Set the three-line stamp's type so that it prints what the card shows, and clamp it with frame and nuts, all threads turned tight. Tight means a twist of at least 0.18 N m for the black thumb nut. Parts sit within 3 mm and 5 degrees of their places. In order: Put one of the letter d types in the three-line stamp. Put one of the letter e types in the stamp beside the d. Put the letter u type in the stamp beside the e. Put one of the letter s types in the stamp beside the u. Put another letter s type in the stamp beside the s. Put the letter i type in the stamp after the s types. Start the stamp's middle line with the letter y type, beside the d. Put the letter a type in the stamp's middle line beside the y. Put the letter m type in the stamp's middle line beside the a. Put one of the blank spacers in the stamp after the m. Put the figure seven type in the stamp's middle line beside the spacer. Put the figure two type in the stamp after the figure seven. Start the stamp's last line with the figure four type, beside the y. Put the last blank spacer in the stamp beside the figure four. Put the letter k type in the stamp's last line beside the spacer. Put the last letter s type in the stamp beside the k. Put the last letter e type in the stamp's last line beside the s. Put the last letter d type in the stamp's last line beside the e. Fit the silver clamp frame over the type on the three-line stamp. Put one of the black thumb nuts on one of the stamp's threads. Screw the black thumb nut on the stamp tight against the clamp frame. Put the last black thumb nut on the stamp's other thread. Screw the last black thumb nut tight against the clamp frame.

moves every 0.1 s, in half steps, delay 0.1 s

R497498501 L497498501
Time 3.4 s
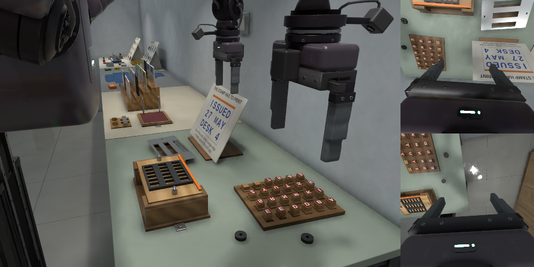C521 R534542345500600500529500404110e483453293 L518549463500600500471500596110e454461498

R497492501 L497494501
R497478501e504480505 L497480501e504482498
R497464501e504464505 L497464501e504466498
R497456501e504458505 L497456501e504460498
R496460500e504460505 L496460500e504462498
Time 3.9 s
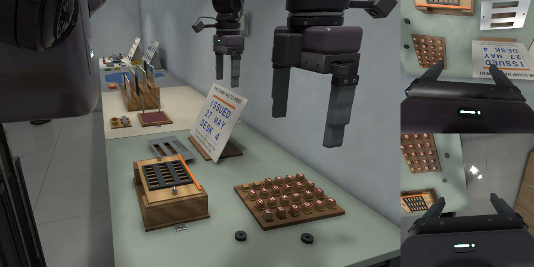C521 R534536346500600500529500404110e483449293 L518543463500600500471500596110e454457498

R497470501e507464504 L497470501e505468499
R498486499e507480504 L497486501
hold
hold
hold
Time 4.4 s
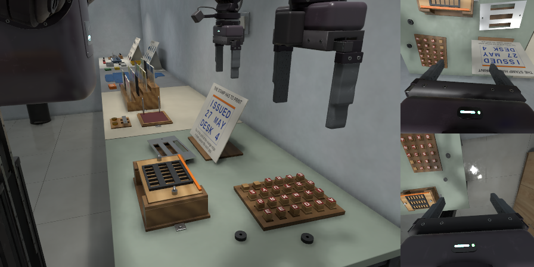C521 R535532345500600500529500404110e484442293 L518539463500600500471500596110e454451498

hold
B500500501
B499500508
B497501522
R496498502 B495502537
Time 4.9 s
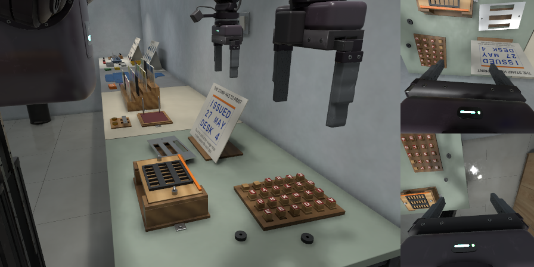C521 R535531347500600500531500405110e484442293 L516538464500600500470500595110e453451499

B494503551
B492503561
B491503567
B491503569
B491503568
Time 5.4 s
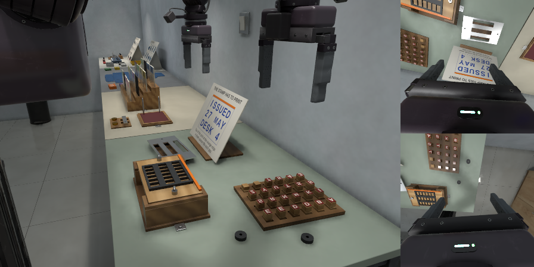C521 R536531375500600500551500414110e497442309 L493538485500600500450500586110e426451505

B492503563
B493503554
B495502542
B496501529
B498501513
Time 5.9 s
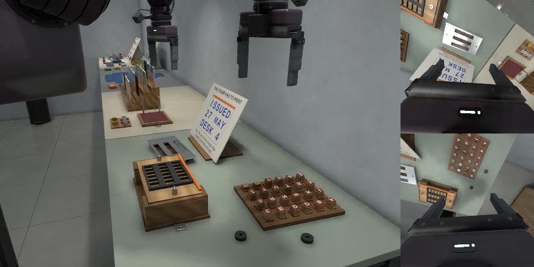C521 R532531401500600500567500426110e509442330 L467538499500600500433500574110e396451504

hold
hold
hold
hold
hold
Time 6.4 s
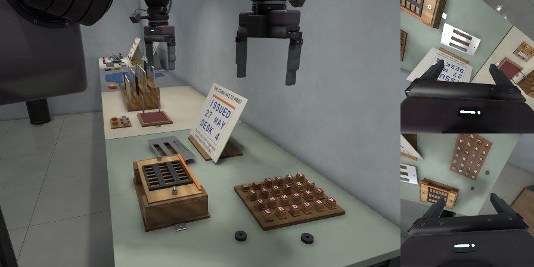C521 R532531402500600500568500427110e509442332 L466538500500600500432500573110e393451504

E499500
E486500
E458500
E425500
E397500
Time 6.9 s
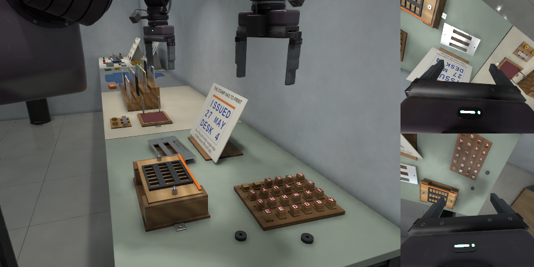C521 R532531402500600500568500427110e509442332 L466538500500600500432500573110e393451504

E385500
E391500
E416500
E450500
hold
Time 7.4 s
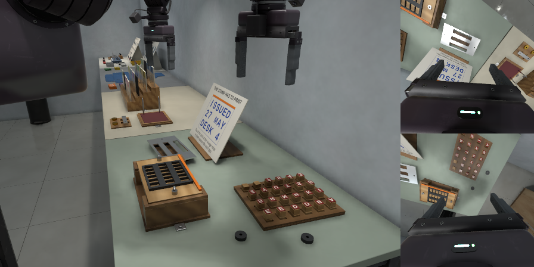C521 R532531402500600500568500427110e509442332 L466538500500600500432500573110e393451504

hold
hold
hold
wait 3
L496504499500504500500
L490512499500510500500
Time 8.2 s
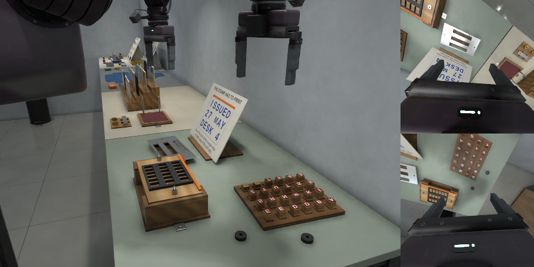C521 R532531402500600500568500427110e509442332 L466538500500600500432500573110e393451504

L484524499498518499500e494520513
L478534498498528499500e490532520
L472542496498536499500e487538521
L466550494496544499500e481542522
L460556494496550499500e474550524
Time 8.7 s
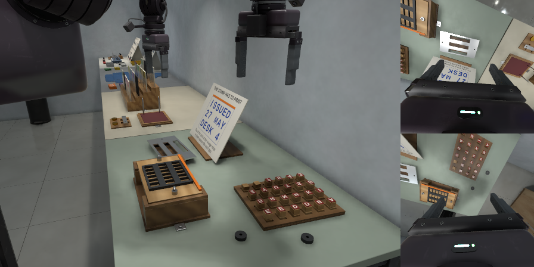C521 R532531402500600500568500427110e509442332 L461546499500600499449501586110e390457508

L457560491496556499500e474556524
L451562488497558497500e467558521
L446562486499560496500e459558517
L442562485499562496500e457556512
L440558484501562496500e458554507
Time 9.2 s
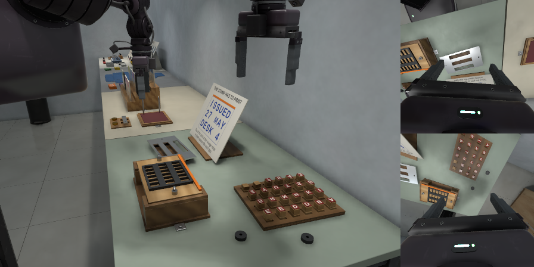C521 R532531402500600500568500427110e509442332 L449563497500600496501504600110e380472514

L440552484501562496500e453552503
L442546485501560498500e456546500
L444540486502554499500e459540496
L446534486504550499500e457532496
L451526488504544499500e460528494
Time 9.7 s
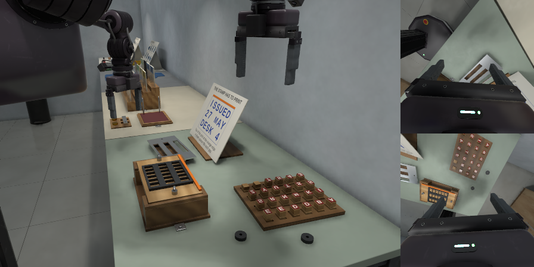C521 R532531402500600500568500427110e509442332 L433577493500600497555503583110e366485514

L458522488502538499500e463520491
Re501500504 L465516490502530499500e473516492
L473510492502522501500e481510494
L483506495502514501500e493508496
L492502498502508501500
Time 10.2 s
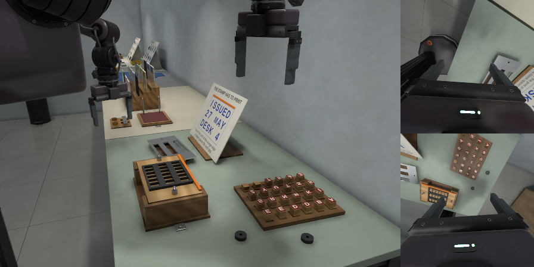C521 R532531402500600500568500427110e509442332 L423583490500600499580500561110e357490512

hold
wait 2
L498500499
hold
R501498496
R506498493502504499500
